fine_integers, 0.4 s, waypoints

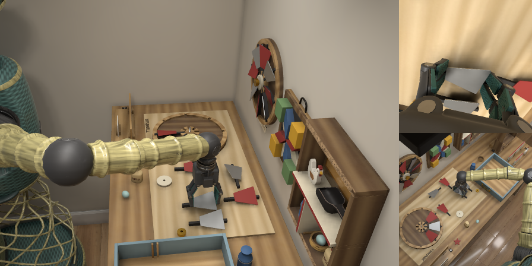R 712 -484 43, 0 0 -100, 99 -15 0, 80. Camera 303 -1478 1065, 29 77 -57, 94 -33 4
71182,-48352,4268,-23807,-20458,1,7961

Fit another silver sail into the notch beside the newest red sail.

72702,-44987,9905,-25712,-20240,-1473,7469
